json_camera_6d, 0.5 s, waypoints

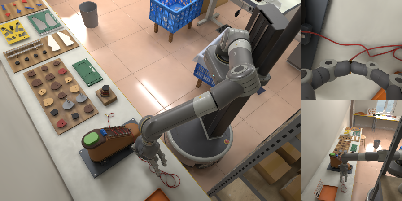R -32 286 1087, -12 64 76, 85 47 -25, 0, tips 0 -13 158, 30 100 173, 0 7 160, -30 100 174. Base. Camera 1128, 5 -57 -82
{"arm": {"position": [-0.032, 0.286, 1.087], "rotation": [0.518, -0.615, 0.594, 0.847, 0.467, -0.255], "gripper": 0.000, "thumb": [0.000, -0.013, 0.158], "index": [0.030, 0.100, 0.173], "middle": [0.000, 0.007, 0.160], "ring": [-0.030, 0.100, 0.174]}, "base": [0.000, 0.000, 0.000]}

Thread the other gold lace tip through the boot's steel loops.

{"arm": {"position": [0.000, 0.230, 1.111], "rotation": [-0.190, -0.768, 0.612, 0.971, -0.054, 0.233], "gripper": 0.000, "thumb": [0.000, -0.011, 0.156], "index": [0.030, 0.100, 0.174], "middle": [0.000, 0.003, 0.158], "ring": [-0.030, 0.100, 0.174]}, "base": [0.000, 0.000, 0.000]}
